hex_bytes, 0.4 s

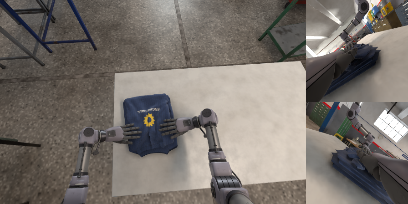R 129 856 143, -41 91 -6, -90 -41 -14, 29, tips 55 104 74, 30 142 99, 5 153 102, -20 145 98, -44 122 85. L -157 857 105, 40 91 6, -90 40 -15, 29, tips 56 -104 74, 30 -143 97, 5 -153 102, -20 -145 97, -44 -122 85. Base. Camera 870, 0 93 36, 100 0 0

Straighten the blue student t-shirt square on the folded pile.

7FB7D185E800800800B3280080080080080080080080080080080080080080080080481D858800800800B2C800800800800800800800800800800800800800800800800800800
